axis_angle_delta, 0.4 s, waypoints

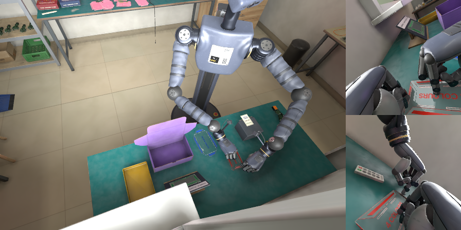R 582 186 790, 27 39 -88, 66 59 47, 0, tips 21 44 80, 17 48 125, 6 44 74, -10 41 66, -22 39 60. L 631 237 803, 10 -25 -96, -81 54 -22, 0, tips 22 -44 81, 18 -46 124, 6 -44 74, -10 -40 66, -22 -39 60. Base. Camera 1010 -158 1784, -54 -5 -84, -18 98 6

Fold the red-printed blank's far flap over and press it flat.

right position: 0.0 0.0 -1.4; rotation: -0.68 0.72 -0.15 1.2; thumb: 0.0 0.0 0.0; index: 0.0 -0.3 -0.1; middle: 0.0 0.0 0.0; ring: 0.0 0.0 0.0; little: 0.0 0.0 -0.1
left position: 0.1 0.4 -1.6; rotation: -0.67 -0.72 0.17 7.1; thumb: 0.0 0.0 0.0; index: 0.0 -0.2 0.1; middle: 0.0 0.0 0.0; ring: 0.0 0.0 0.0; little: 0.0 0.0 -0.1
base: 0.0 0.0 0.0
